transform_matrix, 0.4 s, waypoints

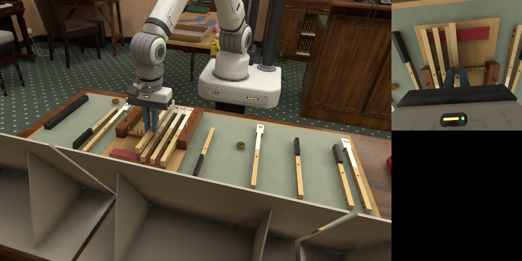R 604 -150 90, 3 0 -100, 1 -100 0, 11. Base. Camera 1230 125 529, -81 -19 -55, -25 97 4
matrix: 1.000 0.012 0.027 0.604 0.012 -1.000 0.000 -0.150 0.027 0.000 -1.000 0.090; gripper: 0.011
base: 0.000 0.000 0.000

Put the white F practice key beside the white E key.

matrix: 1.000 0.005 0.027 0.603 0.005 -1.000 0.000 -0.152 0.027 0.000 -1.000 0.089; gripper: 0.000
